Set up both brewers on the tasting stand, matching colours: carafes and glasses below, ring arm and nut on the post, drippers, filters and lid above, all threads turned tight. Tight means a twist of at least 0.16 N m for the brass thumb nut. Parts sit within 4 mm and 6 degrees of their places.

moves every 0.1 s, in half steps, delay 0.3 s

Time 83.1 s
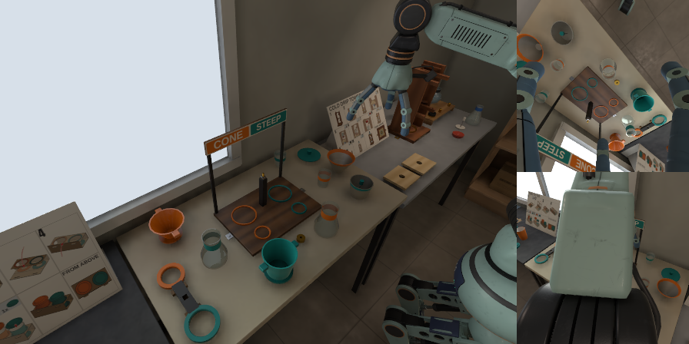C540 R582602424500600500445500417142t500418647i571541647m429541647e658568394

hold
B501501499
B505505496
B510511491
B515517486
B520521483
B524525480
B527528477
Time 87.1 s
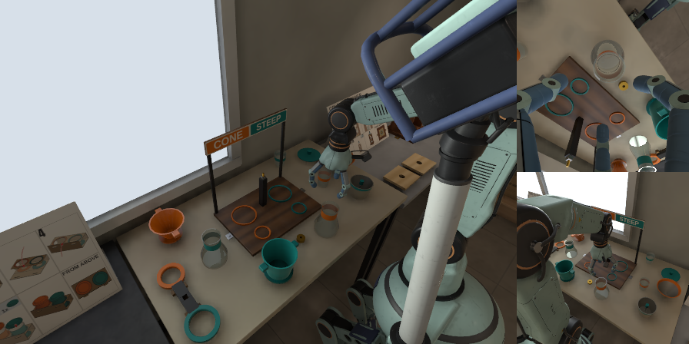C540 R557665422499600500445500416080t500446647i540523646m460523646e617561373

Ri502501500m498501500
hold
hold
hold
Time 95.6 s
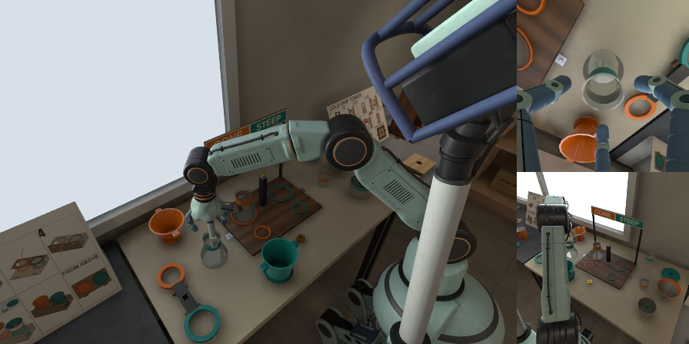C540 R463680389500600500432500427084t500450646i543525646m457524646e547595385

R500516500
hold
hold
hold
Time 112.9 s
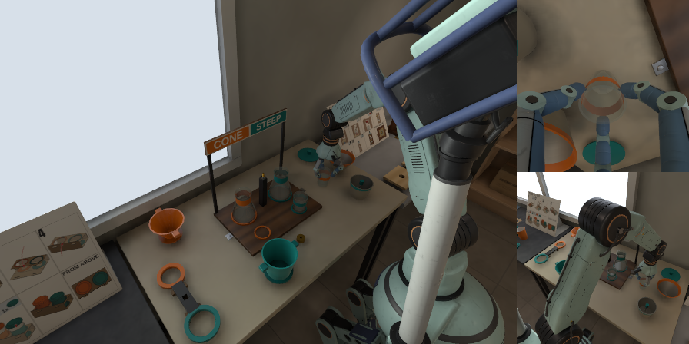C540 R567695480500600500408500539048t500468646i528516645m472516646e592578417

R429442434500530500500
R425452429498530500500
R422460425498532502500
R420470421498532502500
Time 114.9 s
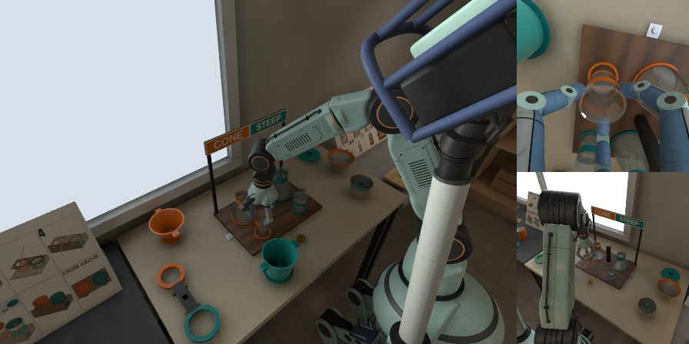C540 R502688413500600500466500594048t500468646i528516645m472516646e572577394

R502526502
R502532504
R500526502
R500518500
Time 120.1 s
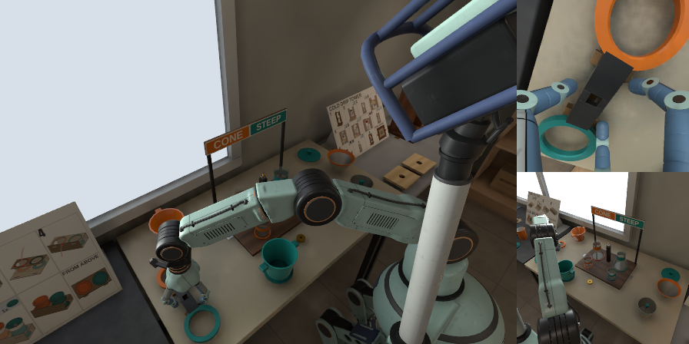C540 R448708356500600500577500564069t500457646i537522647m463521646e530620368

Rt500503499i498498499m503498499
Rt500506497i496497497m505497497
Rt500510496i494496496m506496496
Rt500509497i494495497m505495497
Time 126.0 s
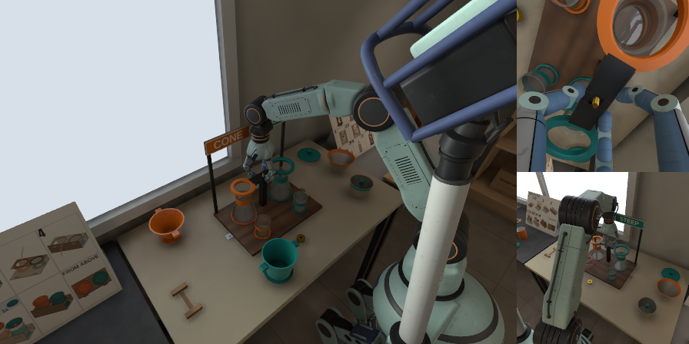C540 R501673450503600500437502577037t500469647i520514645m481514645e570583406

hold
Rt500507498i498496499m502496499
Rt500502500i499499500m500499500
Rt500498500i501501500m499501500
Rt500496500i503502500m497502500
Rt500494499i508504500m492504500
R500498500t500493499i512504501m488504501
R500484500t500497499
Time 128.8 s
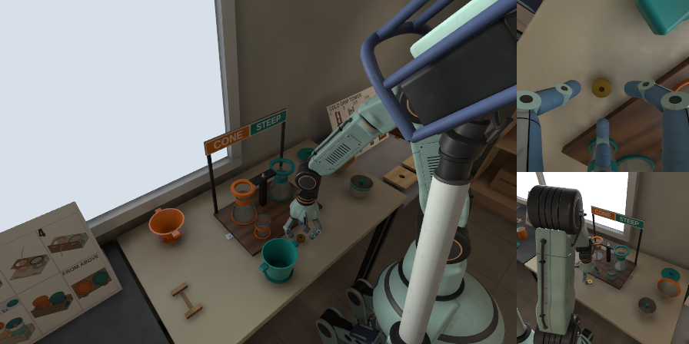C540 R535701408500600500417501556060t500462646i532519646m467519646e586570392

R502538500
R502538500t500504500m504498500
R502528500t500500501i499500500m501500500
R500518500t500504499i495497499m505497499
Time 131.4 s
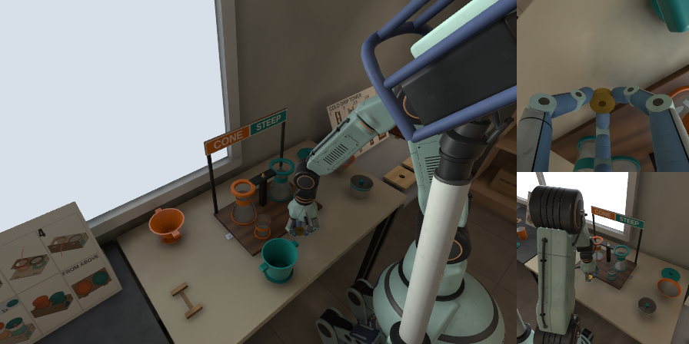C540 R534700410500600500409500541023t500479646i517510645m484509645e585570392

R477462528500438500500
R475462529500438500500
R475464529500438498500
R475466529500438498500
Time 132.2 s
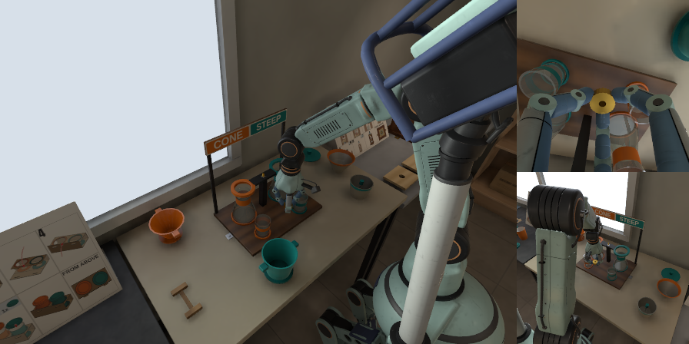C540 R523682422500600500412500452023t500479646i517510645m484509645e587569392

R475466529500436500500
R475466529502438500500
R475468527502438500500
R475470527500438500500
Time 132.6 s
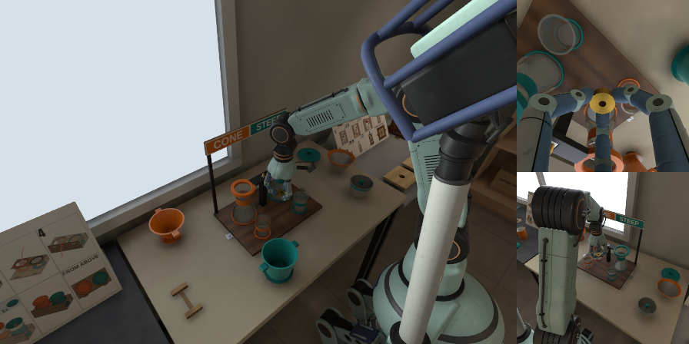C540 R517674428500600500444500417023t500479646i517510645m484509645e585571394

R475470529500438500500
R475470529500438500500
R475474529500436500500i490493494
R473478529500436502500
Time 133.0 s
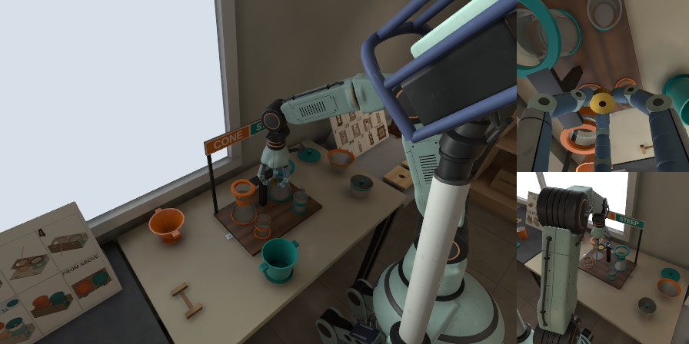C540 R512667434500600500488500401023t500479646i517510645m484509645e582572396

R475484527500440502500
R477492526500444500500
R482504520500458500500
R489514513500472500500
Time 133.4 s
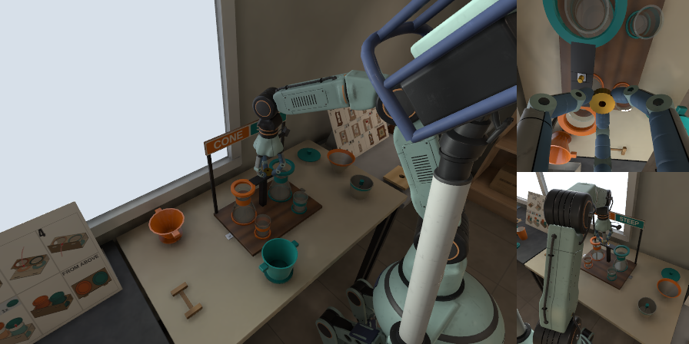C540 R506661441500600500535500406023t500479646i517510645m484509645e578575399

R495510506
R500504502502496500500
R500500500
hold
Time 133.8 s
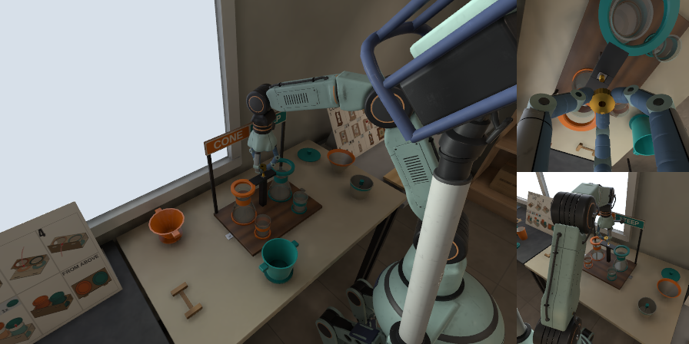C540 R502662445500600499563499422023t500479646i517510645m484509645e574579402

R502500500i491493495m509494495
R507506509
R510514517
R507522513
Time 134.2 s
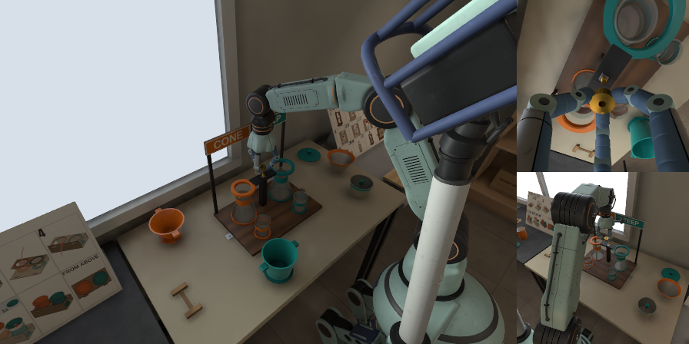C540 R502662445500600500564500424023t500479646i517510645m484509645e574579402

R502524504
R500520500
R500512500
R500510500
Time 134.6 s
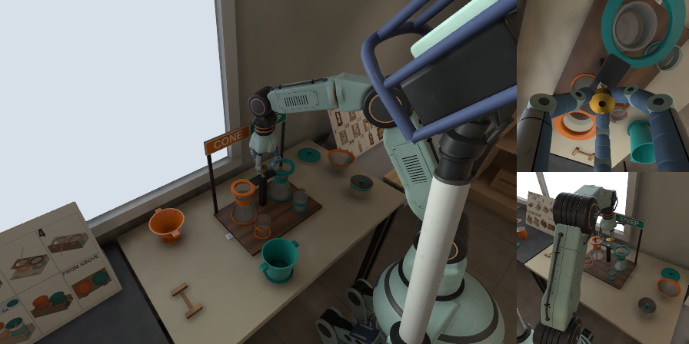C540 R503665448500600500564500423023t500479646i517509645m484509645e574579403

R500510500
R500508500
R500506500
hold
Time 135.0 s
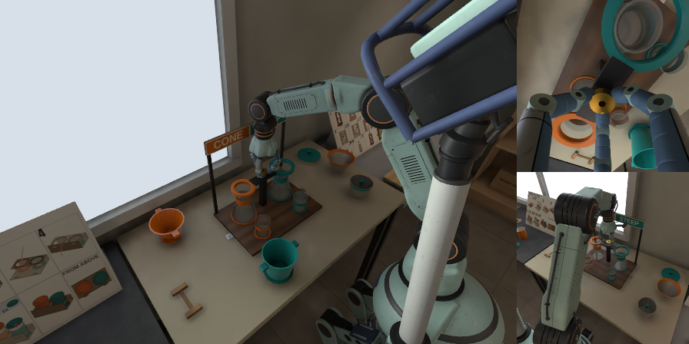C540 R503669448500600500564500423023t500479646i517509645m484509645e573580404

hold
R500500500500548500500t500509496i490492495m510493495
R500498500500598500500
R500498502500616500500t500510496m510492495
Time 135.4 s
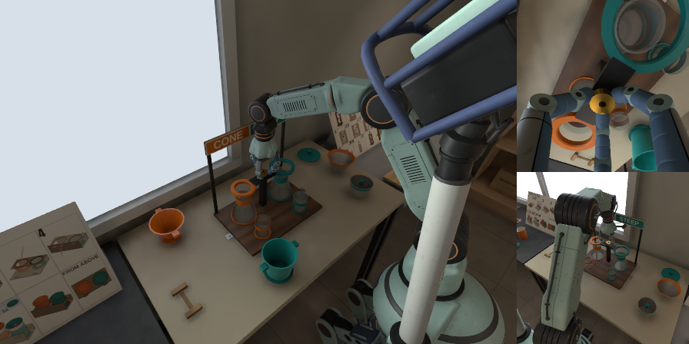C540 R503670448500600500564500423023t500479645i517510645m484509645e573580404

R500498502500616502500
R500498500500616502500
R500498500500618500500
R500498502498618500500
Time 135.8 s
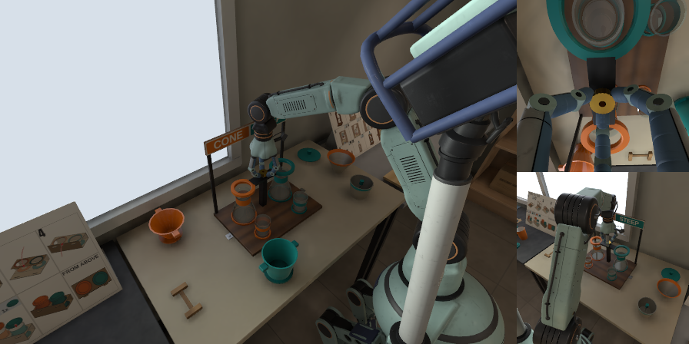C540 R503670448500600500502500400024t500479645i518509645m484509645e573580404

R502498502500616500500
R502498500500616500500
R502498500500618500500
R502498500500618500500
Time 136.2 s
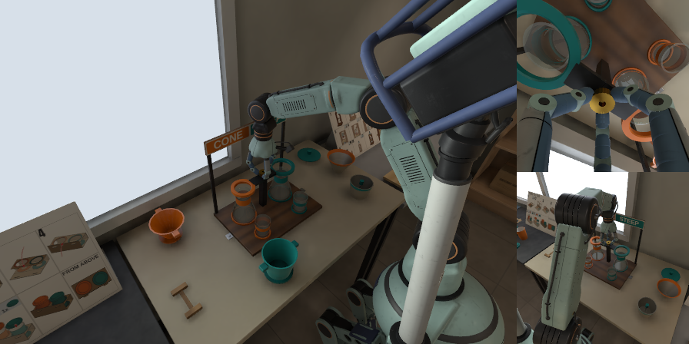C540 R503670448500600500424500435024t500479646i518509645m484509646e573580404

R502498500500618500500i489493494
R502498498500618502500
R502498498500616502500
R502498498500616500500
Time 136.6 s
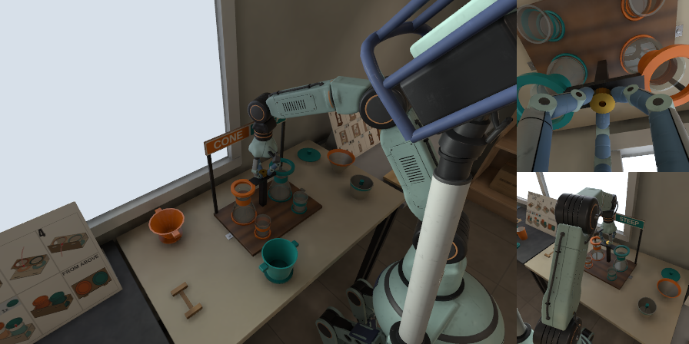C540 R503670448500600500402500517024t500479646i518509645m483509646e573580404

R502498498500618500500
R500498498500618500500
R500498498500610502500
R500498498500570502500
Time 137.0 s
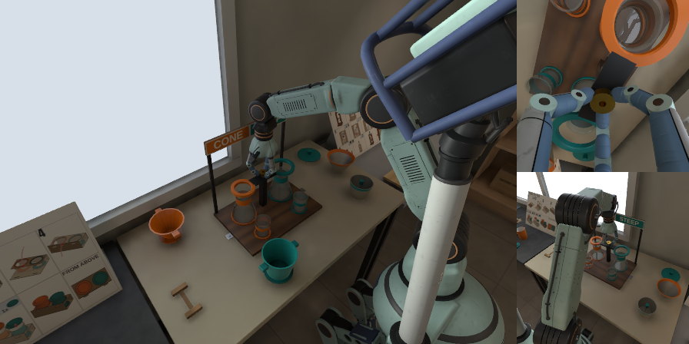C540 R503670448500600500450500587023t500480646i517510645m483509646e573580404

R500498498500526500500
hold
hold
Rt500507497i492494496m508494496
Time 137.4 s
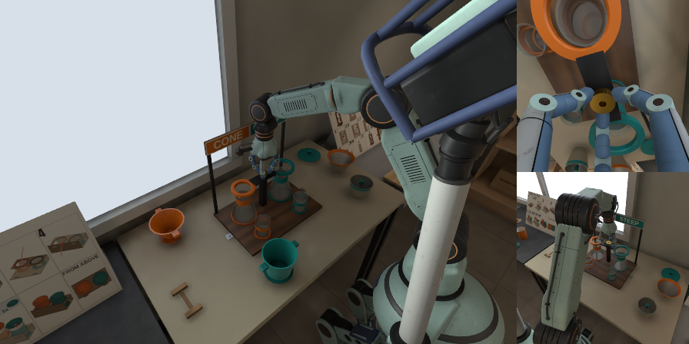C540 R503670448500600500512500599023t500480646i517510645m483509646e573580404

Rt500502499i497498499m503498499
R498498498500492500500t500499500i501501500m499501500
R498498498500480500500t500497500i503501500m497501500
R498500498500442500500t500495500i504502500m496502500
R500500500500406500500t500493500i506503500m493504499
R500500500500388500500t500495501m494504500
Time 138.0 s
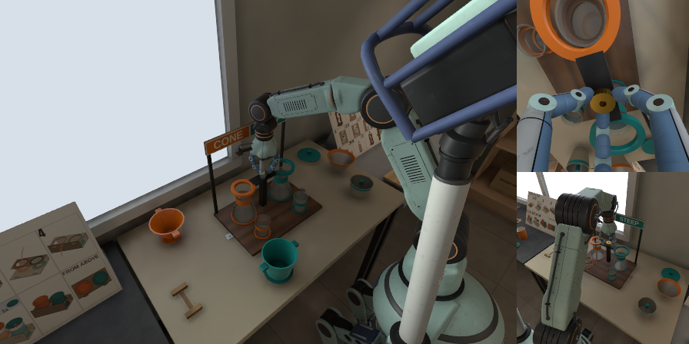C540 R503670448500600500510500600026t500479646i518511646m482510646e573580404

R500500500500384500500i503502501
R500500500500384500500t500499501m499501501
R500500500500384500500
R500500500500386500500
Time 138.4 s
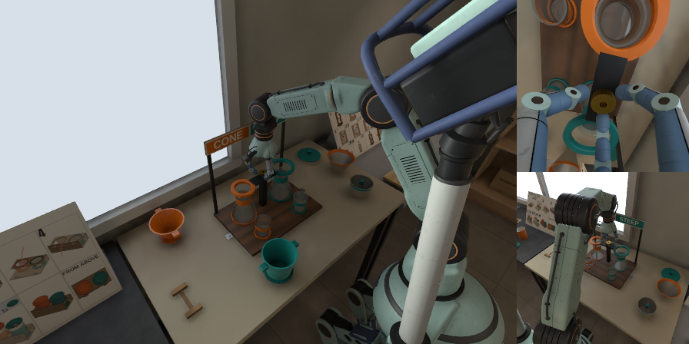C540 R503669448500600500452500587039t500472646i523514646m476513646e573580404

R500500500500386498500
R500500500500384498500
R500500500500386500500
R500500500500386500500
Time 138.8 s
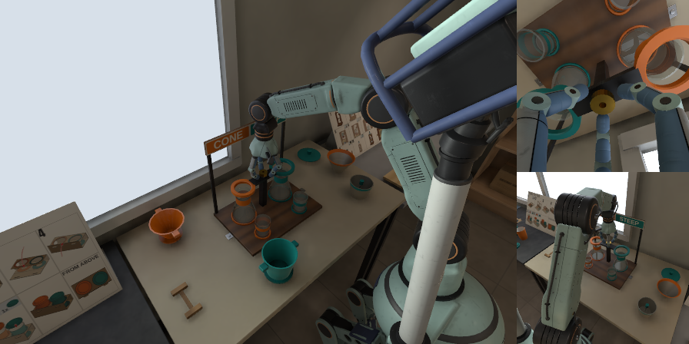C540 R503669448500600500402500520041t500471647i525515647m475515647e573580404

R500500500500386500500
R500500500500384500500
R500500500500384500500
R500500500500384500500
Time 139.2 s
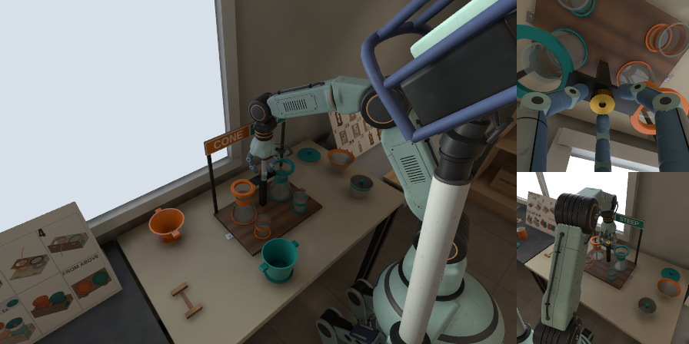C540 R503669448500600500422500438041t500471647i525515647m475514647e573580404

R500500500500384500500
R500500500500384500500
R500500500500394500500
R500500500500432500500
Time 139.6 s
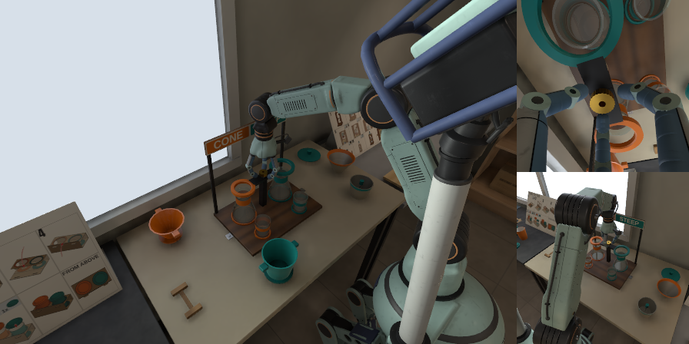C540 R503669448500600500497500400041t500471647i525515647m475514647e573580404

hold
hold
hold
Rt500512500i490494500m511494500
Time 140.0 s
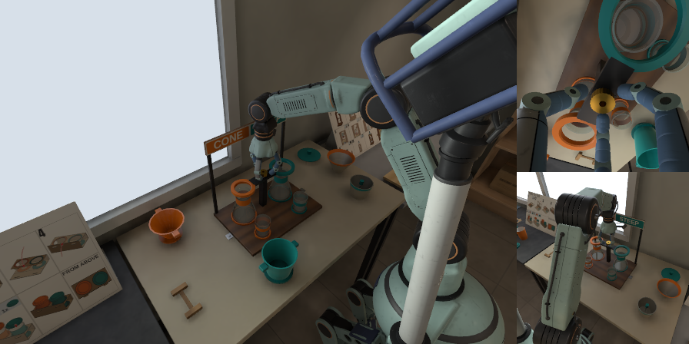C540 R503669448500600500563500423041t500471647i525515647m475514647e573580404

hold
R502500502t500512500i489493500m511493500
Rt500502498i497498498m503498498
Rt500506496i493495495m508495494
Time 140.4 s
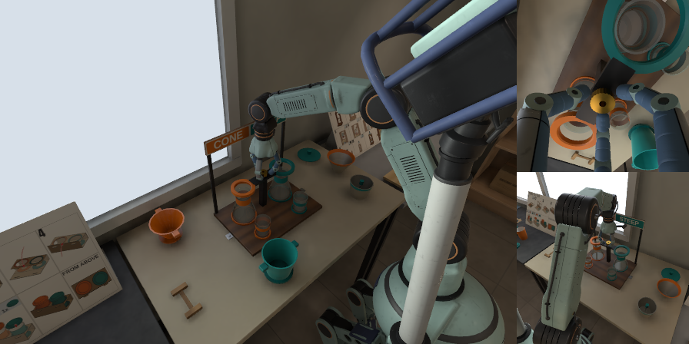C540 R503669448500600500564500423032t500477647i521512647m479512647e573580404

R500502500t500511494i487492492m514492491
Rt500512494i487492492m515491491
Rm514491493
R500498500502526500500m513491493
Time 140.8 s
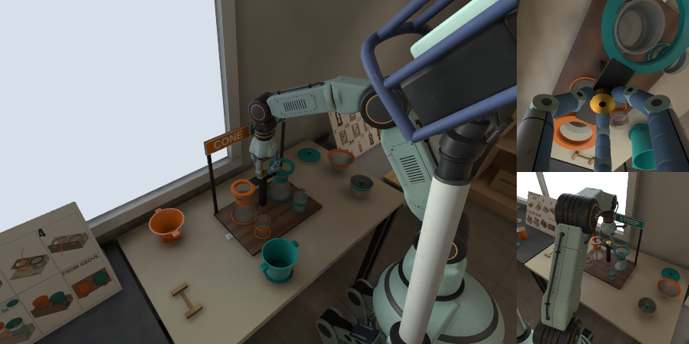C540 R503670448500600499564500423024t500480647i517510646m482510647e573580404

R500498500502572500500
R500498500500604500500
R500498502500616500500
R502498500500618500500
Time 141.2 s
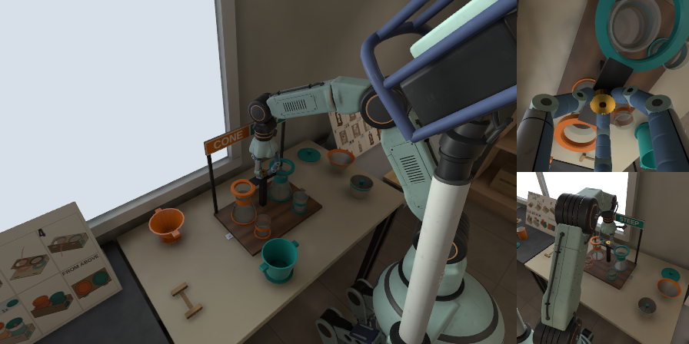C540 R503670448500600500552500415023t500481646i517510646m483510646e573580404

R502498500500616500500
R500498500500616500500
R500498500500618500500
R502498500500618502500
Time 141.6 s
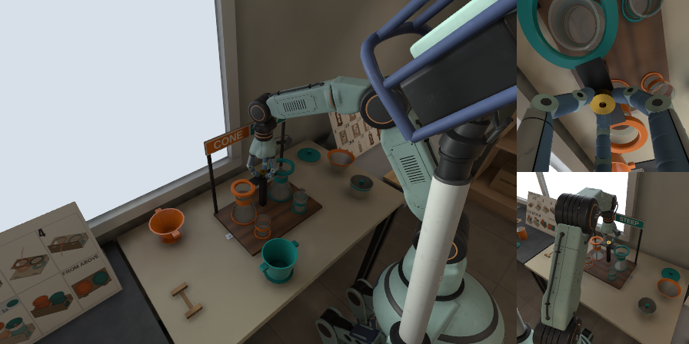C540 R503670448500600500469500405023t500481646i517510646m483511646e573580404

R502498500500616500500
R500498500500616500500
R500498500500616500500
R502498500500618500500
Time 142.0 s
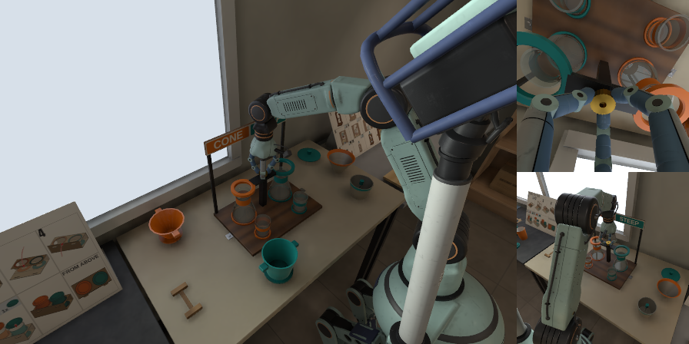C540 R503670448500600500407500464023t500481646i517510646m483511646e573580404

R500498500500618500500
R500498500500618502500i488491494m512490493
R500498500500616502500
R500496500500616500500
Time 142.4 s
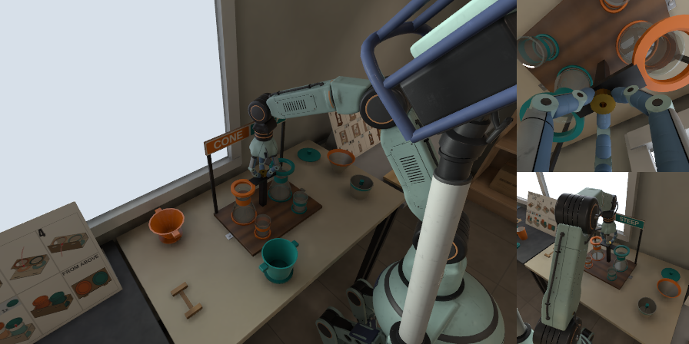C540 R503670448500600500413500549023t500481646i517510646m483511646e573580404

R500498500500618500500
R500498498500592500500
R500496498500542500500
R500498500500512500500
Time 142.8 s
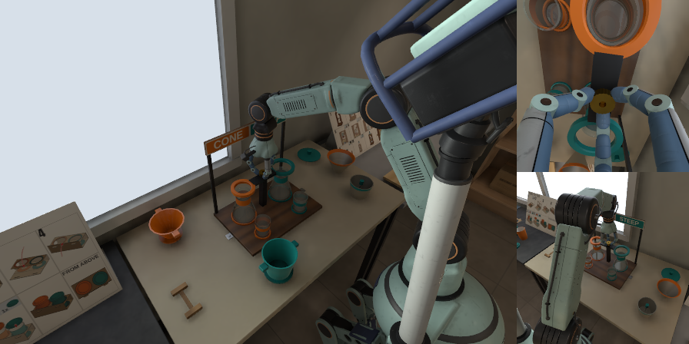C540 R503670448500600500482500598023t500480646i517510646m483510646e573580404

hold
hold
hold
hold
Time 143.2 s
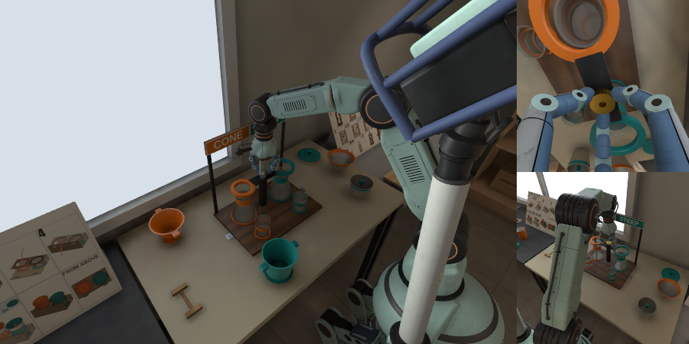C540 R503670448500600500512500599023t500480646i517510646m483510646e573580404

R500496498
hold
Ri487492493m512489493
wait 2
Rt500506498i494496497m506495497
Rt500501500i500499500m501500500
R500496500500494500500t500498500i502501500m498501500
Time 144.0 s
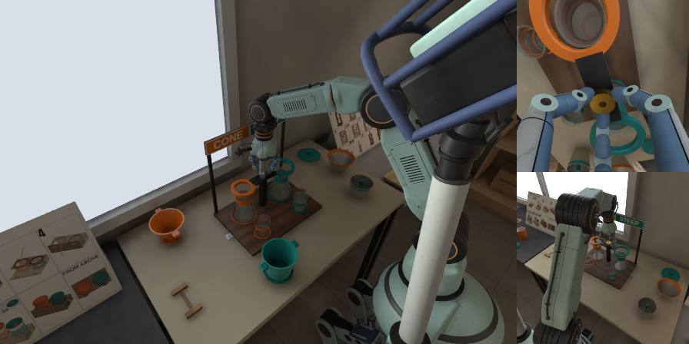C540 R503670448500600500512500599023t500480646i517510646m483510646e573580404

R500496500500480500500t500496500i504502500m497502500
R500498500500442500500t500492500i507504500m493504500
R500500500500406500500t500493500
R500502500500388500500
R502502500500386500500m498501500
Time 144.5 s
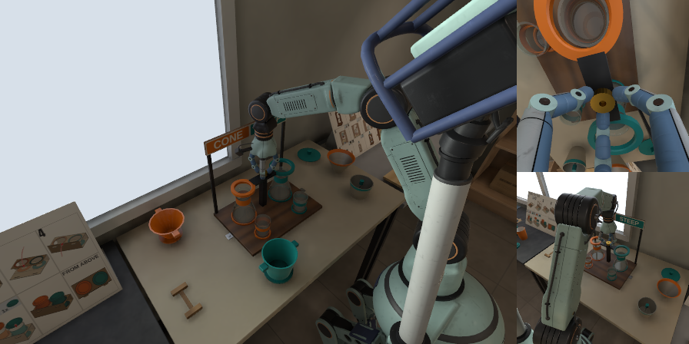C540 R503669448500600500505500600028t500478646i519511646m481511647e573580404

R502500500500384500500
R500500500500384500500
R498500500500386498500
R500500500500386498500
